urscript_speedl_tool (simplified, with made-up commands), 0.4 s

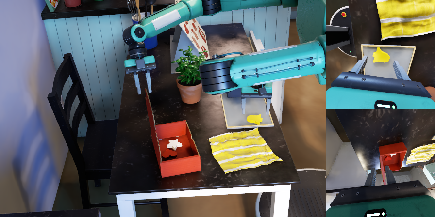R -137 858 1400, 11 83 -54, 98 -1 18, 28. L 278 992 1414, 0 100 0, -99 0 15, 78. Base. Camera 1043, -4 56 83, 100 8 0

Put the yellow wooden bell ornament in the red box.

right: speedl(in_tool([0.000, 0.000, 0.000, 0.00, 0.00, 0.00]), a=5)
right: rq_move(191)
left: speedl(in_tool([0.001, 0.000, 0.073, -0.02, 0.00, 0.16]), a=5)
left: rq_move(74)
set_base([0.000, 0.000, 0.000])
